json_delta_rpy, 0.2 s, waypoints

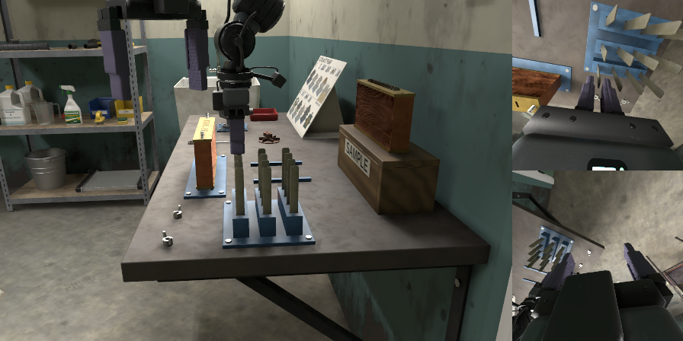R 463 2 315, 0 0 -100, 0 -100 0, 94. L 282 269 148, 0 0 -100, 77 -64 0, 16. Base. Camera 903 -254 374, -69 64 -33, 68 73 -2

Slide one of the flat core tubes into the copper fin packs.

{"right": {"position": {"x": 0.0, "y": 0.0, "z": -0.3}}, "left": {"position": {"x": 0.0, "y": 0.0, "z": -5.0}, "rotation": {"roll": 0.0, "pitch": -0.1, "yaw": -0.1}}, "base": {"forward": 0.0, "left": -0.1, "turn_left": 0.0}}
